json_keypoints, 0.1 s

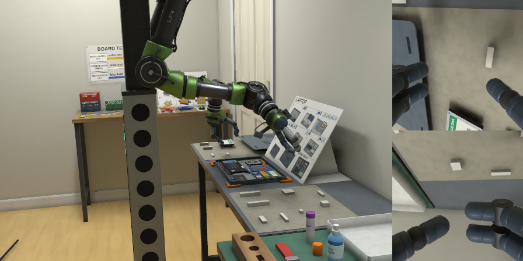R 348 -379 971, 49 -29 -82, 16 96 -24, 13, tips 0 -16 129, 12 15 131, -12 15 130. L 286 264 882, 50 6 -86, -87 8 -49, 58, tips 0 38 146, 12 -37 147, -12 -37 147. Base. Camera -183 -1628 1327, 16 97 -20, 98 -17 -4
{"right": {"points": [289.5, -344.2, 1069.2, 345.8, -395.3, 974.8, 351.2, -363.3, 966.7], "thumb": [0.0, -15.9, 129.0], "index": [11.5, 14.8, 130.6], "middle": [-11.5, 14.5, 130.4]}, "left": {"points": [225.7, 256.9, 986.2, 252.0, 267.4, 863.3, 319.1, 261.1, 901.6], "thumb": [0.0, 37.8, 145.7], "index": [11.5, -36.8, 146.6], "middle": [-11.5, -36.8, 146.6]}, "base": [0.0, 0.0, 0.000]}

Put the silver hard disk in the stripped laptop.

{"right": {"points": [290.7, -344.2, 1068.8, 346.8, -395.3, 974.4, 352.2, -363.3, 966.2], "thumb": [0.0, -15.7, 128.9], "index": [11.5, 14.9, 130.5], "middle": [-11.5, 14.6, 130.3]}, "left": {"points": [258.1, 323.6, 990.4, 261.1, 340.1, 865.4, 334.5, 332.3, 890.4], "thumb": [0.0, 38.4, 145.7], "index": [11.5, -37.0, 146.6], "middle": [-11.5, -37.1, 146.6]}}
